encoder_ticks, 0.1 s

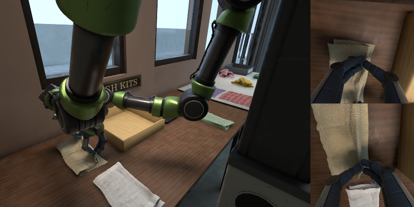R joints -30 8 87 34 -72 120, 458 71 52, 0 1 -100, -7 -100 -1, 0, tips 0 -10 145, 12 5 146, -12 7 146. L joints -9 29 56 41 -82 91, 621 61 52, 0 -1 -100, -6 -100 1, 0, tips 0 8 144, 12 -4 146, -12 -5 146. Torso joints 713. Base. Camera -102 370 546, 58 -71 -41, -76 -64 4
1701,2135,3033,2439,1230,3415,0,0,-10,145,12,5,146,-12,7,146,1944,2374,2688,2511,1111,3082,0,0,8,144,12,-4,146,-12,-5,146,713,0,0,2048

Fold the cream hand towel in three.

1720,2121,3034,2448,1229,3392,0,0,18,127,12,-16,134,-12,-15,134,1926,2382,2656,2513,1139,3080,0,0,-18,128,12,17,134,-12,15,135,713,0,0,2048
